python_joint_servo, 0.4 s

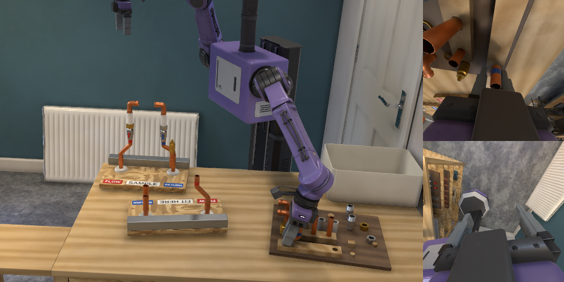R joints 163 -16 -48 87 60 -113 -7, 421 -409 423, 0 0 -100, 0 -100 0, 94. L joints 124 43 -59 70 74 -76 70, 315 715 48, 21 -16 -96, 60 80 0, 28. Torso joints 690. Base. Camera 1100 1671 878, -44 -80 -41, -89 46 4
right.servo_j([2.842, -0.283, -0.829, 1.525, 1.055, -1.968, -0.124])
right.gripper.move(0.094)
left.servo_j([2.167, 0.744, -1.022, 1.227, 1.284, -1.329, 1.221])
left.gripper.move(0.028)
torso.move(0.690)
base.move(0.000, 0.000, 0.000)

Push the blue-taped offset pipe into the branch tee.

left.servo_j([2.164, 0.747, -1.018, 1.225, 1.283, -1.325, 1.218])
